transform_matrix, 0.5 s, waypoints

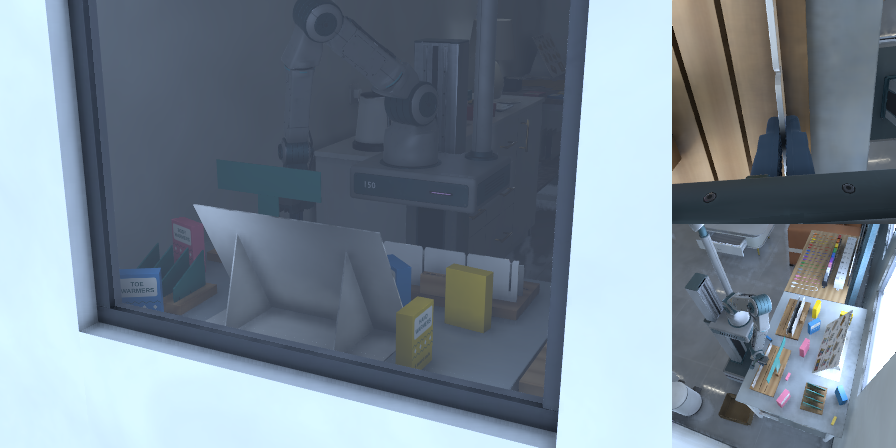R 294 -219 834, 0 0 -100, -100 2 0, 4. Base. Camera 2128 885 1507, -84 -45 -29, -47 88 -1
matrix: -0.019 -1.000 -0.001 0.294 -1.000 0.019 0.000 -0.219 0.000 0.001 -1.000 0.834; gripper: 0.004
base: 0.000 0.000 0.000

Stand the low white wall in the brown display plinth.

matrix: -0.018 -1.000 0.003 0.296 -1.000 0.018 -0.005 -0.217 0.005 -0.003 -1.000 0.882; gripper: 0.000
